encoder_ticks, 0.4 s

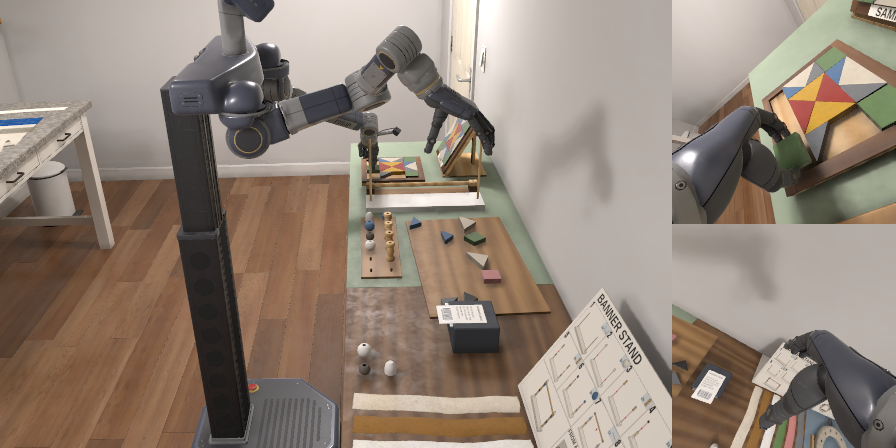R joints -8 107 63 74 -64 -101 -55, 545 -403 538, 3 0 -100, 100 -9 3, 96, tips 15 -12 123, 21 106 124, 4 106 125, -13 107 122, -28 104 102. L joints 79 64 -101 52 34 -59 90, 394 674 62, 0 0 -100, 1 -100 0, 45, tips 15 -16 124, 24 -76 125, 6 -76 125, -10 -42 56, -22 -42 51. Torso joints 757. Base. Camera 344 -1651 1009, -4 89 -46, 100 2 -4
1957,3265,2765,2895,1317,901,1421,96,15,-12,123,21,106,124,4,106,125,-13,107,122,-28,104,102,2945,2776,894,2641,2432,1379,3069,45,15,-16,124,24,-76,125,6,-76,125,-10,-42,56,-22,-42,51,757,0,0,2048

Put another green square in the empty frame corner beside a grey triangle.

1957,3265,2765,2895,1317,901,1421,96,15,-12,123,21,106,124,4,106,125,-13,107,122,-28,104,102,2933,2759,895,2610,2422,1400,3070,30,15,-27,122,24,-69,124,6,-71,124,-10,-43,56,-21,-41,51,757,0,0,2048
